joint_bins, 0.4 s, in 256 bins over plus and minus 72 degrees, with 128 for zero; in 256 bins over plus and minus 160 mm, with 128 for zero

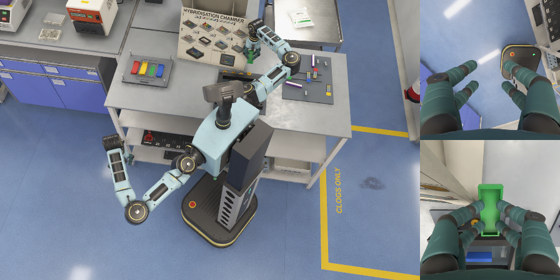R joints 62 111 -66 93 -81 86 -48, 296 -614 111, 0 0 -100, -84 -54 0, 16, tips 19 -15 131, 19 17 131, -19 16 132, -19 -16 131. L joints 117 94 -100 127 -81 104 -56, 338 369 162, 0 0 -100, 0 -100 0, 38, tips 19 27 131, 19 -27 131, -19 -27 131, -19 27 131. Torso joints 664. Base. Camera -378 673 1660, 28 -39 -88, -78 -63 3

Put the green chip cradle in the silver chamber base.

128 129 127 128 129 127 127 2 128 128 128 128 128 128 128 128 128 128 128 128 128 129 129 129 128 129 129 84 128 128 128 128 128 128 128 128 128 128 128 128 128 191 169 128
